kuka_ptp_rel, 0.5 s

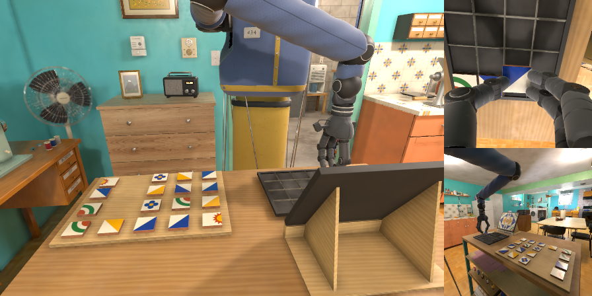R joints 92 -8 -110 109 -70 -5 11, 472 244 926, 1 0 -100, -97 -25 -1, 28, tips 0 -26 176, 15 25 178, -15 25 178. Torso joints 826. Camera 1231 1 1296, -91 -15 -39, -16 99 -2

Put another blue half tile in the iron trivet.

PTP_REL {A1 -0.53, A2 -3.43, A3 -0.89, A4 -3.35, A5 0.96, A6 0.45, A7 0.20}
GRIP(13.2)
SET_torso({t1 -3.2})
